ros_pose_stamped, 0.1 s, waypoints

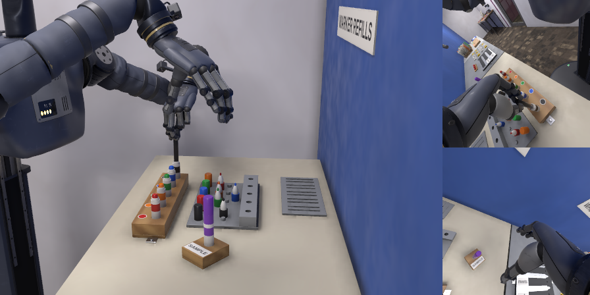R 580 -131 324, 0 0 -100, 100 0 0, 96, tips 15 -12 123, 21 106 124, 4 106 125, -13 107 122, -28 104 102. L 345 207 163, 0 1 -100, 1 100 1, 5, tips 16 -36 124, 24 -55 126, 6 -57 126, -10 -42 59, -22 -41 53. Base. Camera 945 -867 517, -38 87 -31, 92 39 -1
right_pose: {position: {x: 0.5798, y: -0.1309, z: 0.3239}, orientation: {x: -0.707, y: -0.707, z: 0.000, w: 0.000}}
right_gripper: {position: 0.0960}
right_thumb: {thumb_x: 0.0150, thumb_y: -0.0120, thumb_z: 0.1231}
right_index: {index_x: 0.0211, index_y: 0.1056, index_z: 0.1242}
right_middle: {middle_x: 0.0040, middle_y: 0.1063, middle_z: 0.1253}
right_ring: {ring_x: -0.0125, ring_y: 0.1067, ring_z: 0.1216}
right_little: {little_x: -0.0281, little_y: 0.1044, little_z: 0.1022}
left_pose: {position: {x: 0.3451, y: 0.2072, z: 0.1631}, orientation: {x: -0.005, y: -1.000, z: -0.004, w: 0.001}}
left_gripper: {position: 0.0051}
left_thumb: {thumb_x: 0.0156, thumb_y: -0.0356, thumb_z: 0.1244}
left_index: {index_x: 0.0240, index_y: -0.0549, index_z: 0.1257}
left_middle: {middle_x: 0.0064, middle_y: -0.0565, middle_z: 0.1256}
left_ring: {ring_x: -0.0098, ring_y: -0.0418, ring_z: 0.0588}
left_little: {little_x: -0.0215, little_y: -0.0407, little_z: 0.0532}
base: {forward: 0.0000, left: 0.0000, turn_left: 0.000}

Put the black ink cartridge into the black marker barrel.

right_pose: {position: {x: 0.5799, y: -0.1311, z: 0.3237}, orientation: {x: -0.707, y: -0.707, z: 0.000, w: 0.000}}
left_pose: {position: {x: 0.3450, y: 0.2073, z: 0.1611}, orientation: {x: -0.010, y: -1.000, z: 0.001, w: 0.001}}
left_gripper: {position: 0.0000}
left_thumb: {thumb_x: 0.0167, thumb_y: -0.0425, thumb_z: 0.1224}
left_index: {index_x: 0.0231, index_y: -0.0513, index_z: 0.1245}
left_middle: {middle_x: 0.0062, middle_y: -0.0542, middle_z: 0.1243}
left_ring: {ring_x: -0.0099, ring_y: -0.0415, ring_z: 0.0590}
left_little: {little_x: -0.0211, little_y: -0.0407, little_z: 0.0536}
base: {forward: 0.0000, left: 0.0000, turn_left: -0.001}
